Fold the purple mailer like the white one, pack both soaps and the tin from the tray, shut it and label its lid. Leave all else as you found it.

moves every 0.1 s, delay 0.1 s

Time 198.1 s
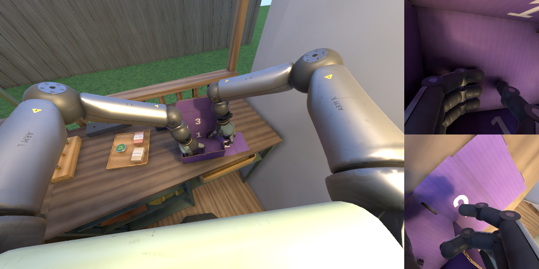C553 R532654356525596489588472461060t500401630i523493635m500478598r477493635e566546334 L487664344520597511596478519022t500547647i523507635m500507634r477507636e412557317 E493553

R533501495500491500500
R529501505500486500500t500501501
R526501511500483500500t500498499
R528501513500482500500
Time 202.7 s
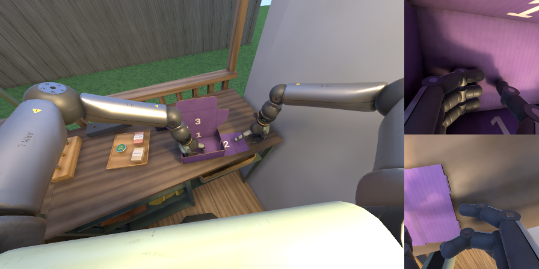C553 R568660363494600499599506509059t500402630i523493635m500478598r477493635e612551314 L487664344520597511596478519021t500546647i523507635m500507634r477507636e411557317 E493553

hold
hold
hold
hold
R498505500
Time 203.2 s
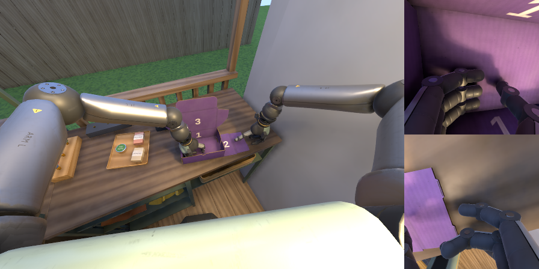C553 R569661363493600499600507506059t500402630i523493635m500478598r477493635e612552314 L487664344520597511596478519021t500546647i523507635m500507634r477507636e412557317 E493553

R497510500
R496512500
R497512499
R498508499
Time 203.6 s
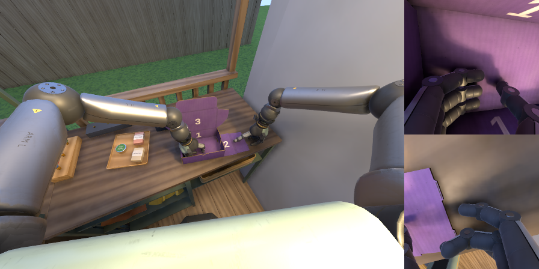C553 R568664363493600498600507506059t500402630i523493635m500478598r477493635e611554315 L487664344520597511596478519021t500546647i523507635m500507634r477507636e411557317 E493553

Ri500502501
Ri500503502r500502502
Ri500504503r500504503
R498504499i500505504r500505504
R495501499i500506505r500506505
